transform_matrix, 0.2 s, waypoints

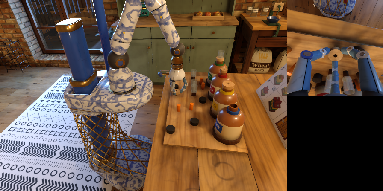R 373 59 40, 0 0 -100, 34 94 0, 34, tips 0 -24 146, 21 13 146, -23 13 146. Base. Camera 399 -843 657, -19 79 -58, 98 19 -8
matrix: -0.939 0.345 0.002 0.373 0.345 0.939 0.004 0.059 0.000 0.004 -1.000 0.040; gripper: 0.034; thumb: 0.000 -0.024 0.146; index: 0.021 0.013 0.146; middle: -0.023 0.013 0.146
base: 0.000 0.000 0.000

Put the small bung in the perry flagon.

matrix: -0.939 0.343 0.006 0.379 0.343 0.939 0.003 0.053 -0.004 0.005 -1.000 0.058; gripper: 0.021; thumb: 0.000 -0.014 0.142; index: 0.009 0.004 0.140; middle: -0.010 0.006 0.140
base: 0.000 0.000 -0.001
